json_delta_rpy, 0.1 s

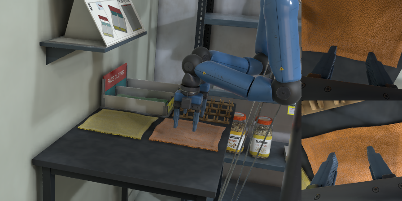R 311 1 885, 3 0 -100, -100 -3 -3, 58. L 307 174 885, 3 0 -100, -100 -2 -3, 58. Base. Camera 38 1524 1395, 27 -92 -30, -95 -30 6

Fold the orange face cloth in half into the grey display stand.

{"right": {"position": {"x": -1.5, "y": -1.3, "z": -10.1}, "rotation": {"roll": 0.0, "pitch": 0.4, "yaw": -0.3}}, "left": {"position": {"x": -0.7, "y": -0.5, "z": -9.5}, "rotation": {"roll": 0.0, "pitch": 0.4, "yaw": -0.3}}}
